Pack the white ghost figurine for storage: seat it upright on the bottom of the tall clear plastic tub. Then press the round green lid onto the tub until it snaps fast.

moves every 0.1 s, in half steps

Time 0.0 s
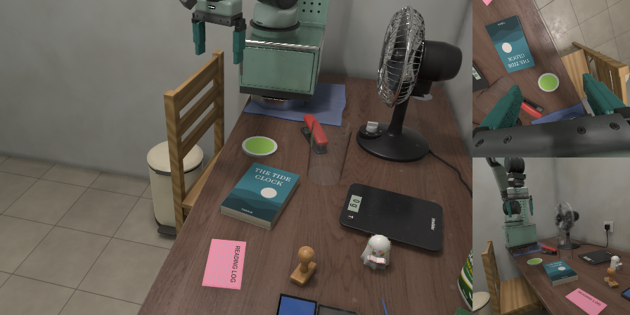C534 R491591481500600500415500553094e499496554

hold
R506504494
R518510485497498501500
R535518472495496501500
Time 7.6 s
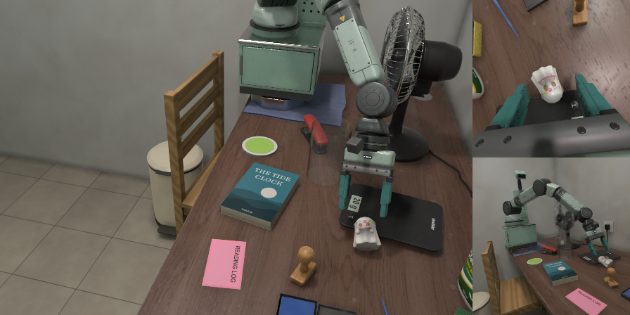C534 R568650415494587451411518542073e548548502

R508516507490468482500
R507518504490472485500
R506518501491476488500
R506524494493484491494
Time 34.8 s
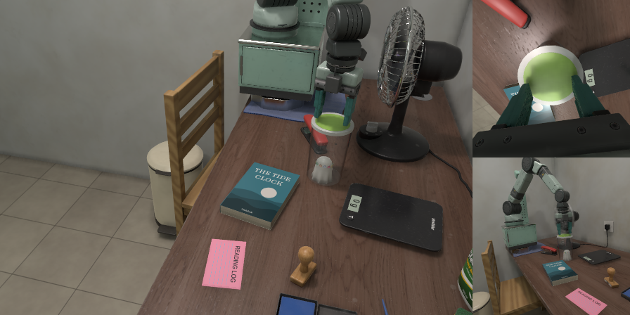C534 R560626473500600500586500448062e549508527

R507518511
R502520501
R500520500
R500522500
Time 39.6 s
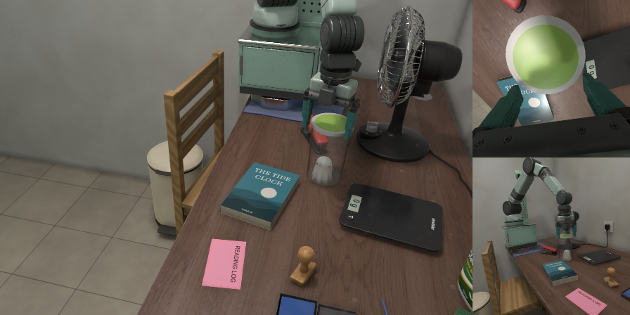C534 R555629464500600500586500449094e547513522

R494456494498500499500
R497440501486500496500
R499430509474500496500
R500424516468500495500
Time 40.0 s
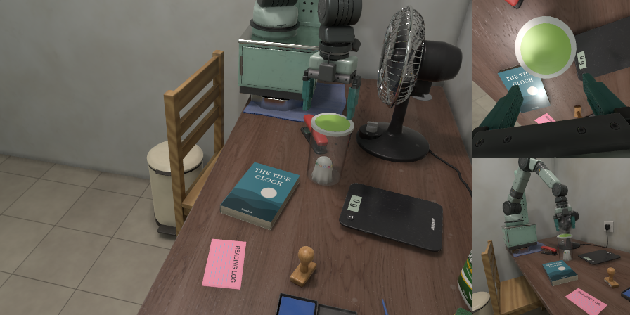C534 R555615465502599487586491449094e545504530

R501422517466500494500
R501424517467500492500
R501434514471500494500
R500450512479500497500
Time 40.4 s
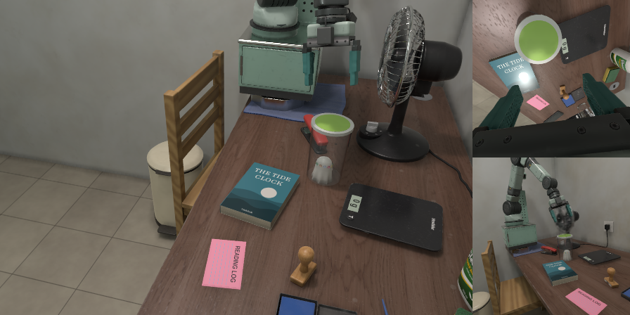C534 R555601468507594466585477453094e541492549

R499466509486500496500
R501484503494500499500
hold
R500500500
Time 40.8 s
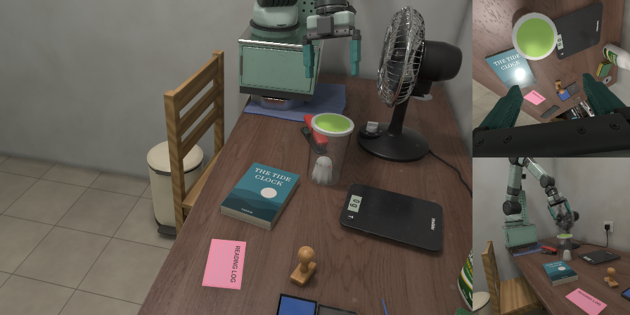C534 R555596469508591460585473454094e540490554

hold
hold
hold
hold
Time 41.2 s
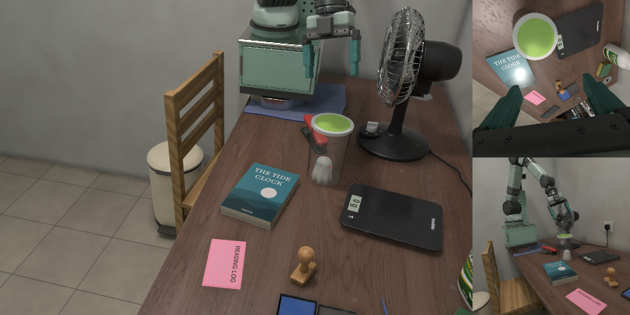C534 R555596469508591460585473454094e540490554

hold
hold
hold
hold
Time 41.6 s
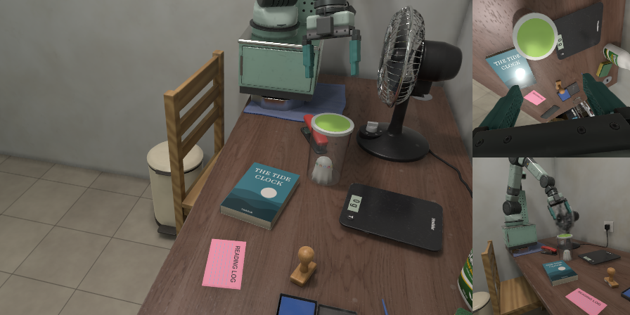C534 R555596469508591460585473454094e540490554

hold
hold
hold
hold
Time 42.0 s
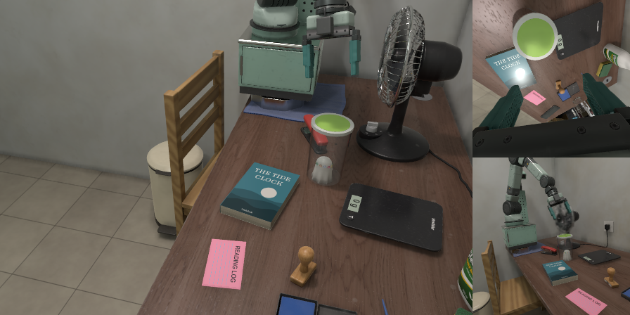C534 R555596469508591460585473454094e540490554

done
